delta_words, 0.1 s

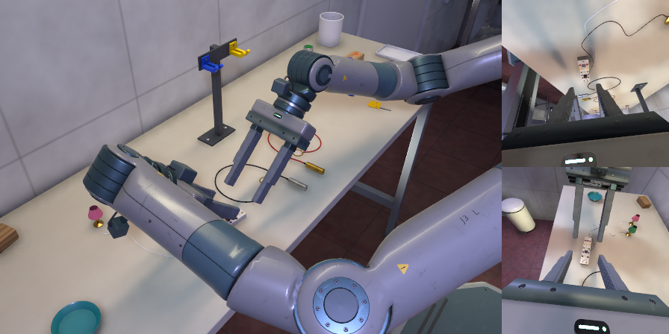R -11 585 651, -49 70 -52, -72 0 69, 64. L -56 582 602, 49 71 51, -72 0 69, 54. Camera 654, 0 63 77, 100 0 0

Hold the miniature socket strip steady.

R right 0 L right 1 up 1 away 1
